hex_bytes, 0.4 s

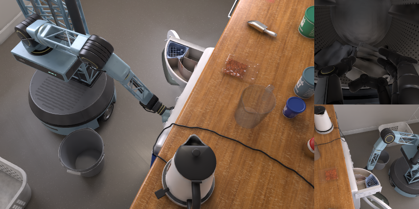R 187 1394 653, 81 32 -50, -50 -8 -86, 60, tips 0 -43 176, 30 41 178, 0 41 178, -30 -25 119. Camera 1884, 0 86 51, 100 -1 0

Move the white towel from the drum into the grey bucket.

86B913BBA71E7446579B1800800800800800800800800800800800800
